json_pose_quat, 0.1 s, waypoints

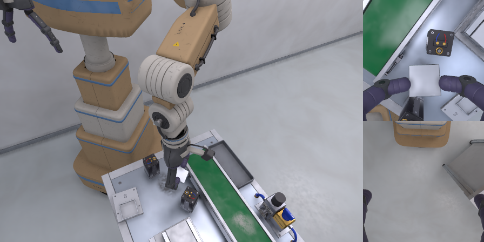R 283 25 1117, 0 0 -100, 0 100 0, 126, tips 0 -74 146, 0 74 147. L 435 497 913, 1 12 -99, 100 -7 0, 31, tips 0 25 130, 0 -22 131. Camera 720 560 1461, -64 -16 -75, -28 96 4
{"right": {"position": [0.283, 0.025, 1.117], "rotation": [0.001, 0.000, -1.000, 0.001], "gripper": 0.126, "thumb": [0.000, -0.074, 0.146], "index": [0.000, 0.074, 0.147]}, "left": {"position": [0.435, 0.497, 0.913], "rotation": [0.041, -0.730, -0.680, -0.047], "gripper": 0.031, "thumb": [0.000, 0.025, 0.130], "index": [0.000, -0.022, 0.131]}}

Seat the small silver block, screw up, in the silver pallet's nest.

{"right": {"position": [0.283, 0.024, 1.116]}, "left": {"position": [0.427, 0.501, 0.913], "rotation": [-0.002, -0.692, -0.722, 0.000], "gripper": 0.017, "thumb": [0.000, 0.021, 0.129], "index": [0.000, -0.015, 0.128]}}
